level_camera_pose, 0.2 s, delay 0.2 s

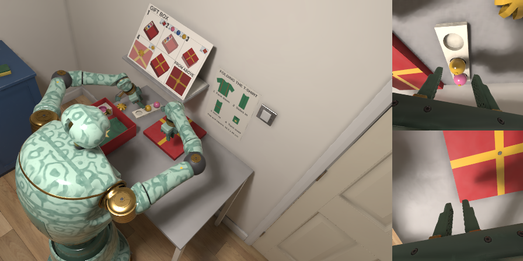R 59 1159 889, 0 100 1, 66 0 75, 19. L -118 1238 1182, 49 86 15, -30 1 95, 55. Base. Camera 2097, 13 77 63, 99 -16 0
R515790472500600501566500575019 L471809546549586515470501595055 B500500500

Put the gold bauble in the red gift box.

L474812547551585517468500595055
